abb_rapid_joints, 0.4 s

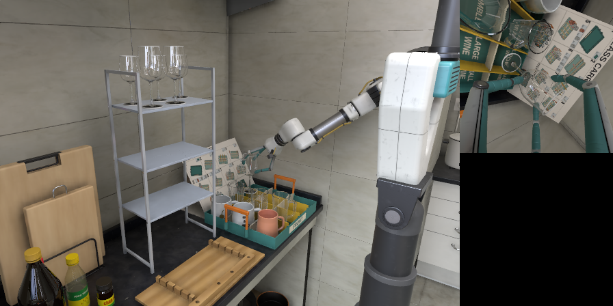R joints 67 60 -106 90 15 -30 86, 719 -396 210, 71 -2 -70, 70 -3 71, 70, tips 0 -37 199, 36 21 199, -40 22 199. Torso joints 548. Base. Camera -143 823 746, 60 -74 -31, -77 -63 1
MoveAbsJ [66.9,60.4,-106.1,90.3,15.1,-30.1,86.3], vmax, fine, tool0;
g_MoveTo 70.4;
Set_thumb [0.0,-37.3,198.8];
Set_index [36.3,21.3,199.3];
Set_middle [-39.8,21.9,199.2];
Set_torso [547.9];
Set_base [0.0,0.0,0.0];

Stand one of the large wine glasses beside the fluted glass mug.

MoveAbsJ [57.6,59.1,-99.8,86.3,0.8,-29.0,95.0], vmax, fine, tool0;
g_MoveTo 55.4;
Set_thumb [0.0,-32.2,197.9];
Set_index [19.5,17.0,196.3];
Set_middle [-22.8,17.0,197.2];
Set_base [-0.1,0.0,0.0];
